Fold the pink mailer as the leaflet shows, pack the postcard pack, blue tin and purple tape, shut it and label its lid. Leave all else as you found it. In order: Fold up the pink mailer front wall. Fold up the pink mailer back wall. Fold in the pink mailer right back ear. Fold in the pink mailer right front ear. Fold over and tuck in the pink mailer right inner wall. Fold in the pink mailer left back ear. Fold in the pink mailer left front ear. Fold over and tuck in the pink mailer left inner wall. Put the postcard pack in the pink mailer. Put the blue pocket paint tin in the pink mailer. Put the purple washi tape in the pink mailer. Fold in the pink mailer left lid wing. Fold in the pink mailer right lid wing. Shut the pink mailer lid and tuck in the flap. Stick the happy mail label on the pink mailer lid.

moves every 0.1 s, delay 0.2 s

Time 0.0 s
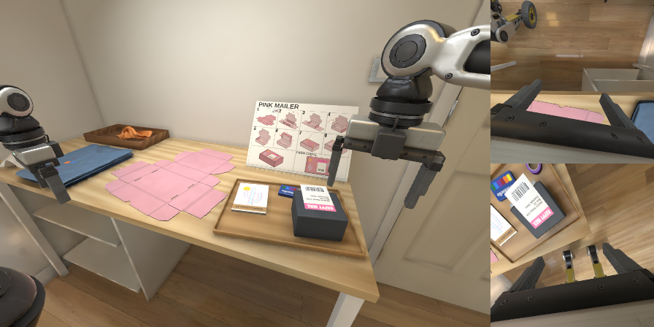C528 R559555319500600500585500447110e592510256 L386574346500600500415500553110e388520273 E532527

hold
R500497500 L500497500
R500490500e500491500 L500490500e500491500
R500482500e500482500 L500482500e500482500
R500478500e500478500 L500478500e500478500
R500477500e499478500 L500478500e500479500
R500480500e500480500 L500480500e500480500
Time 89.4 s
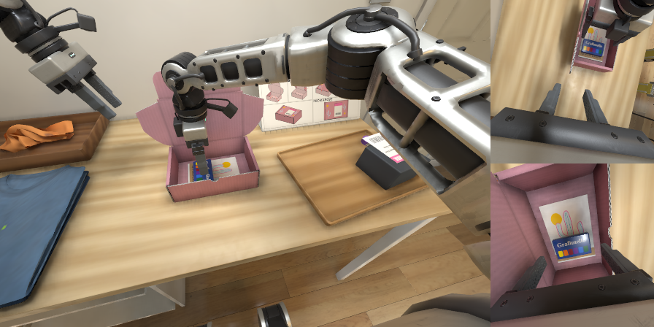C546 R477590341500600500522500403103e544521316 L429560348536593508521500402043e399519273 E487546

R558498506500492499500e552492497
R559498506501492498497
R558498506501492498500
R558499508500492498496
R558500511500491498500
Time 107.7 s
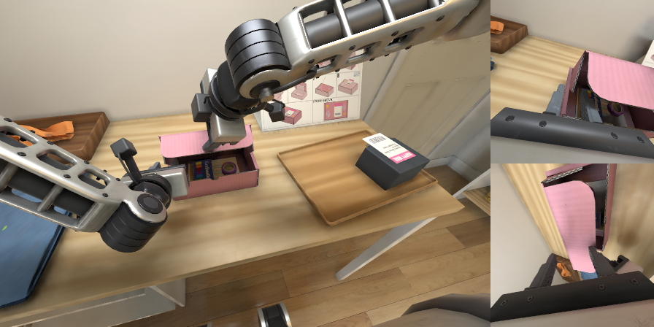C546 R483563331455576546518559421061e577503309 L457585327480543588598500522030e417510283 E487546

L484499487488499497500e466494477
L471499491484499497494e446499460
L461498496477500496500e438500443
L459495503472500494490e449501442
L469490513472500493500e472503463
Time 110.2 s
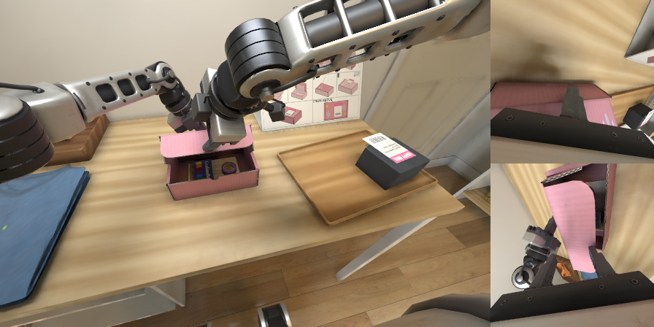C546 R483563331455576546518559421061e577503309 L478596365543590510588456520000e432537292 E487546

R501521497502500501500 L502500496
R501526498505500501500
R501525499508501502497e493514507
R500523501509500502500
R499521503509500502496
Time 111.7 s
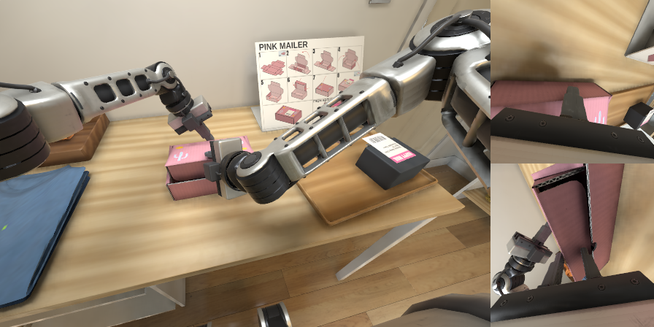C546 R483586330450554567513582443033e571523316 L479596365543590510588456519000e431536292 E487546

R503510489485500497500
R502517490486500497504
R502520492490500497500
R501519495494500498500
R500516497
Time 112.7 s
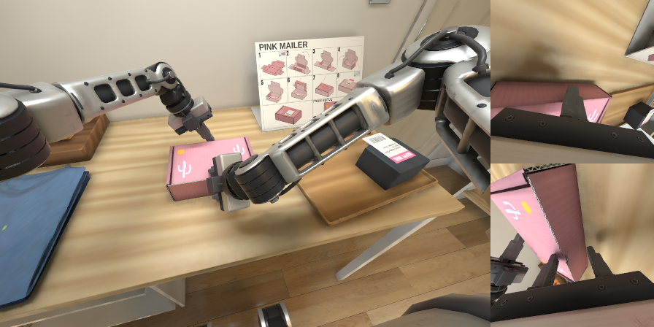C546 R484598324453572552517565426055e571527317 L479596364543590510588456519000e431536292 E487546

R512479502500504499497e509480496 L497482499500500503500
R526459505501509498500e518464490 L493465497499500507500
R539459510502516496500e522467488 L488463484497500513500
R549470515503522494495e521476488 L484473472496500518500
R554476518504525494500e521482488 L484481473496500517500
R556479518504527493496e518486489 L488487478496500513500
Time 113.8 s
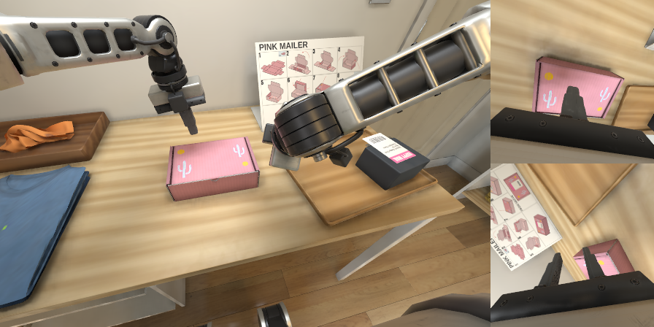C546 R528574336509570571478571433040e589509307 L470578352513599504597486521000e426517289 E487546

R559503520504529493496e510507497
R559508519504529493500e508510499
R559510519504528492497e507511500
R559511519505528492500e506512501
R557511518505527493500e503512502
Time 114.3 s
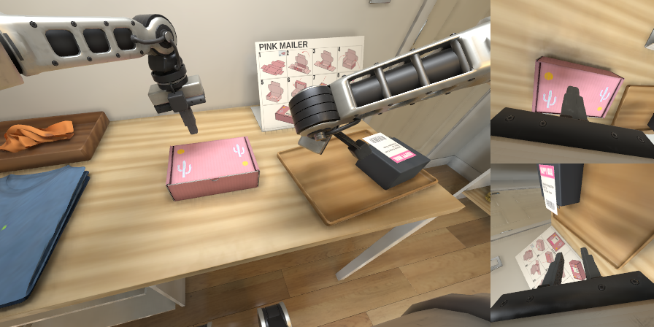C546 R560575347554560559458580456030e595511304 L471578352514599504597486521000e426517288 E487546

R548509515504522494500
R535506511503517496500
R519502506501509497500
R506500502500503499497
R500500500501500500497
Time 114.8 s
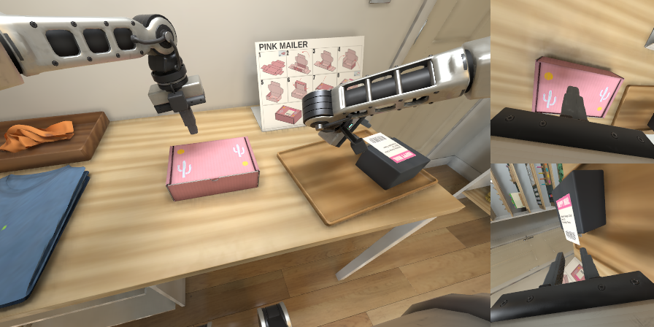C546 R585580355579550535454586480030e597517305 L471578352514599504597486521000e426517288 E487546

hold
R500500500500500500500
hold
hold
R505516504500500500504
R510531508500499500500
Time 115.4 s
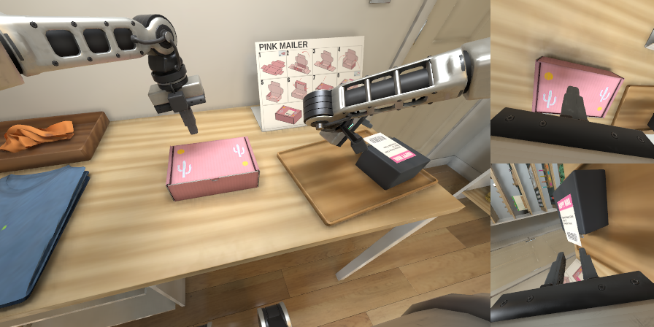C546 R586580355580550534454587480027e597518305 L471578352514599503597486521000e426517289 E487546

R515527509
R518515508
R518507507e512511494
R515503506500500500495e515513492
R509501504
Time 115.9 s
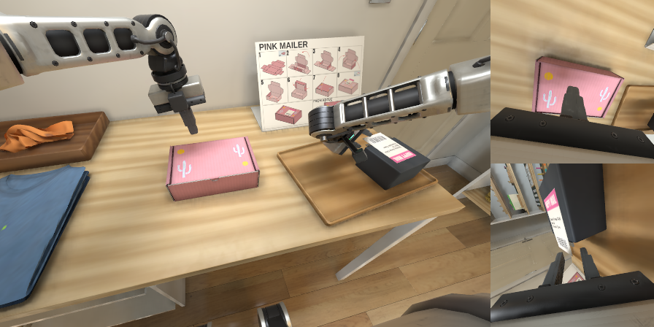C546 R593591359579550535454587480031e598523306 L471578352514599504597486521000e426517289 E487546

hold
hold
R500499500500500500483
R501494500
R502488501500500500492
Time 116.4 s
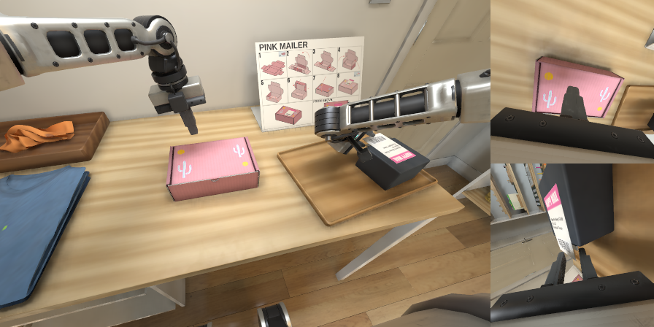C546 R596591360579550535454587480012e601527304 L471579352514599503597486521000e426517289 E487546

R502485501
R502484501
R503486502
R502486501
R501481500
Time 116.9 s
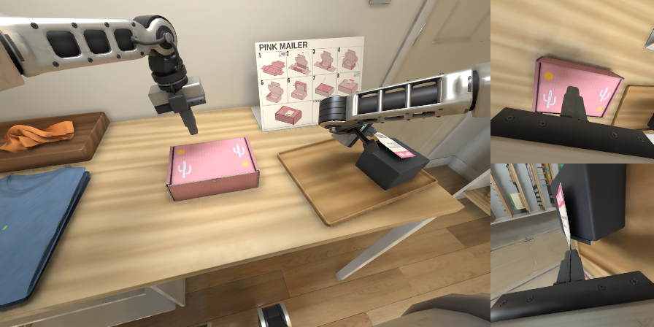C546 R597585361579550535454587480000e603524302 L471579352514599503597486521000e426517289 E487546

R500477500
R500478500
R496481499500497500500
R477486494496481502500
R456491489492465504500
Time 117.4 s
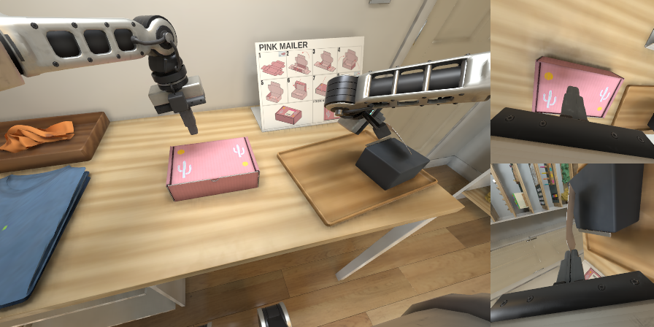C546 R597574361579550535454587479000e606520299 L471579352514599503597486521000e426517289 E487546

R446492485490458504500
R444493485490456504500
R444493486490455505500
R445493486490455505500
R444494485492455505500
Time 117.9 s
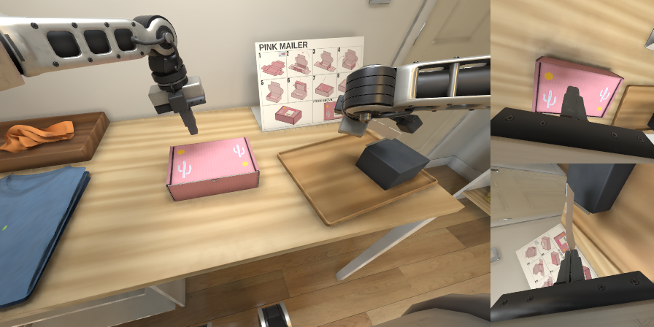C546 R572569354537563568477577441000e615519289 L471579352514599503597486521000e426517289 E487546

R443497485494455505500
R443500486496455506500
R444503485499455508500
R446505486502456509500
R449508486504458510500e497501506
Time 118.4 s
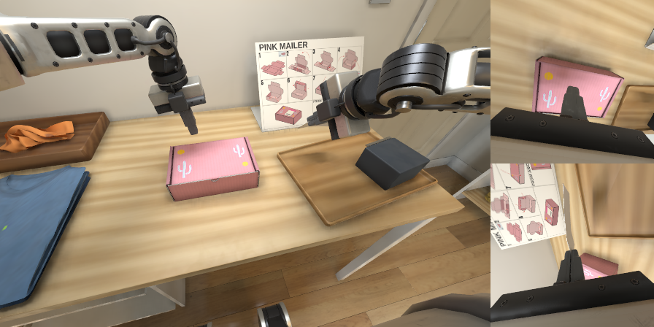C546 R541567346471571564528570434000e622523280 L471579352514599503597486521000e426517289 E487546

R455509488504463509500
R462507491504469508500
R465507492504472508500e489515520
R466507492504473508500e486529523
R465508491504472508500e483532525
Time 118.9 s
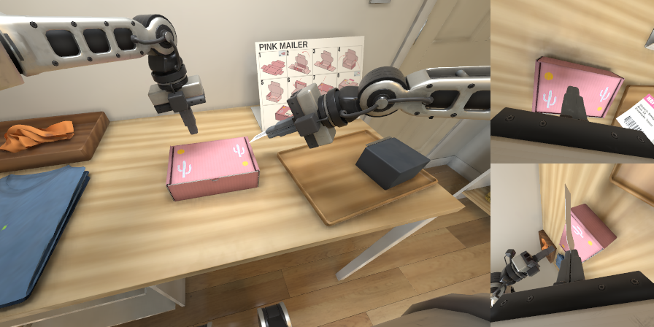C546 R516570339426560531552580469000e619523285 L471578352514599504597486521000e426517289 E487546

R464508491504471508500e476529527
R465507491504472508500
R468505491504474508500
R477503493503482506500
R490501497502493503500
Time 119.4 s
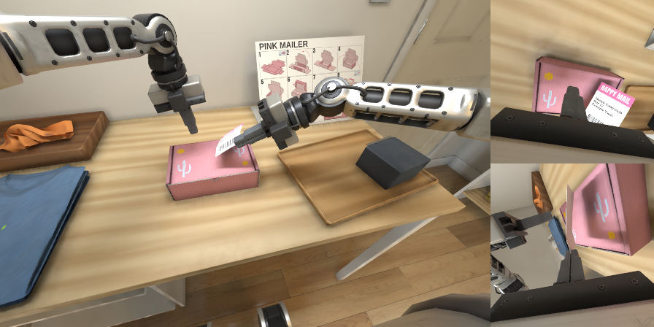C546 R497574334412547490547588502000e607538299 L471578352514599504597486521000e426517288 E487546

hold
hold
R500503500 L500501500
R500511500 L504503501500501500500
R500519500 L509504501
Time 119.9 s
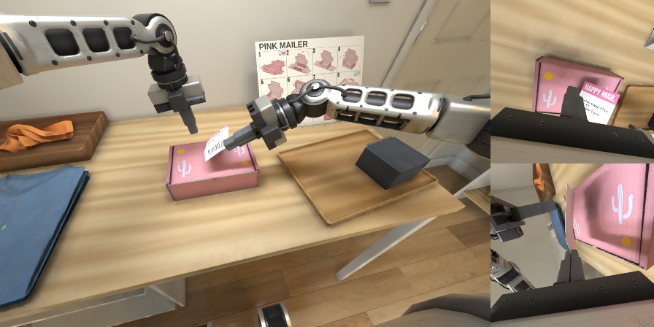C546 R493574333412543482542590509000e601543304 L471578352514599504597486521000e426517288 E487546

R501521500 L513507501
R501519500 L514510500
R501515501500500499500 L513513500
R502512501 L513516500
R502509500e499509498 L512517499
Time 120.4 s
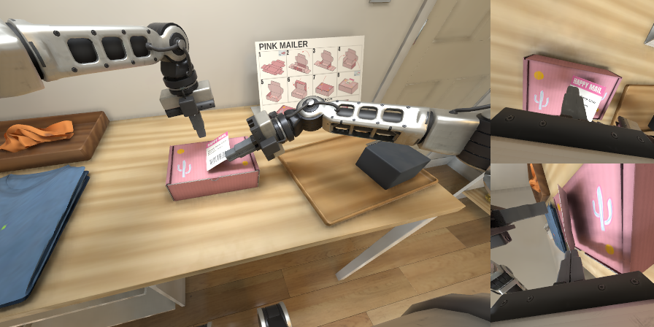C546 R493584333412544482543590509000e601547303 L476582352514599503597486520000e429519290 E487546

R502506500e500507498 L510517499
L506515499
L501513500
L500510500
R500500500500500500516 L500506500
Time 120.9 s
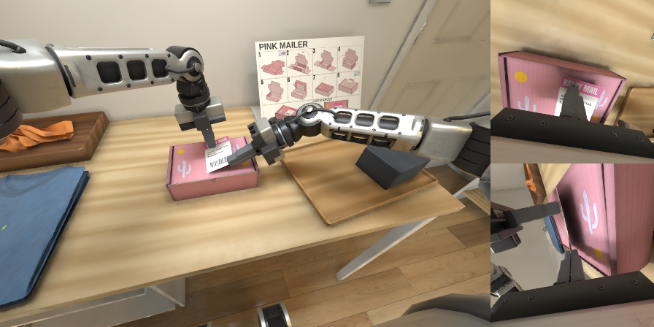C546 R494588333412544482543590509000e601551303 L481591352514599503597486520000e433523292 E487546

R500499500 L500503500
hold
hold
R501500500
R506499501
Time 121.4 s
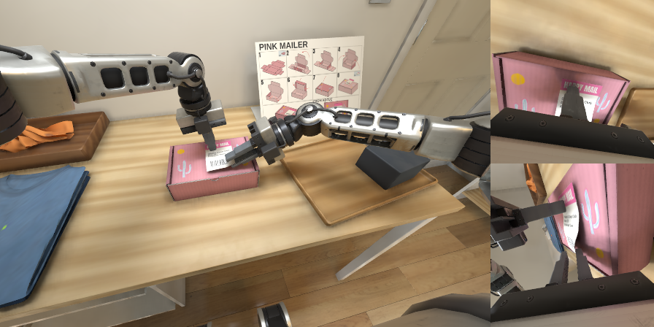C546 R494587333412544482543590509016e601550303 L481593352514599504597486520000e433525292 E487546

R512499502
R518500503500500500503
R521499505500500500506e510505490 L499501500499500501516
R523494506 L502496499499500503500
R526489507500500500509 L505492496498500506500
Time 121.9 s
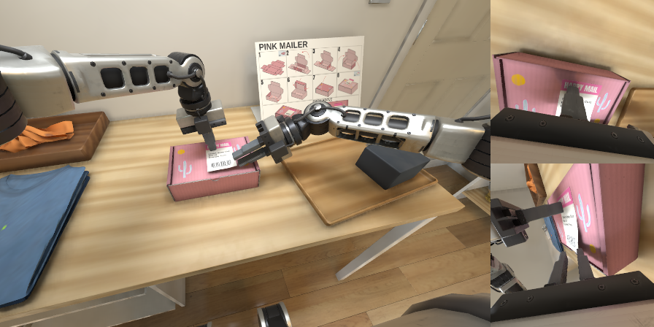C546 R500587334412544482543590509022e603550301 L481593352513599503597486520000e433525292 E487546

R530481511 L511494485498500508500
R533475515500500500508 L514501476498500509500
R533473516 L509508481499500506500
R532474516499499500505 L504511491
R527479513 L501507498
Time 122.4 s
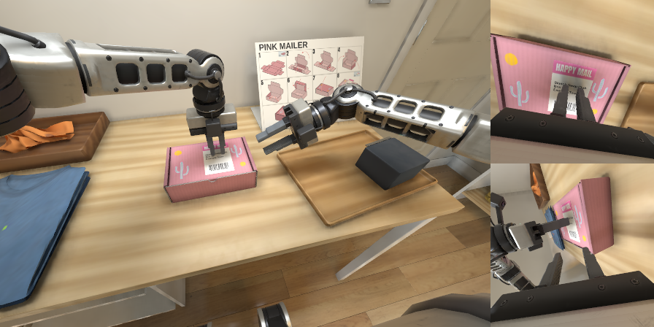C546 R516578340412544482543590509039e610548295 L486592345501600500598499521016e438521292 E487546

R520484510 L500502499
R511492506 L501496497e499494498
L502491492e498488497
L504493483e493488496
L505501475
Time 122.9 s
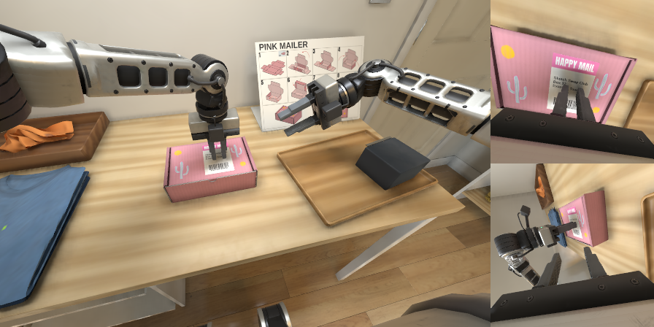C546 R527569345412544481543590509044e612544294 L487592342500600500598500521016e438520292 E487546

L503508482
L501510493
L501507499
L500501500
L500491500
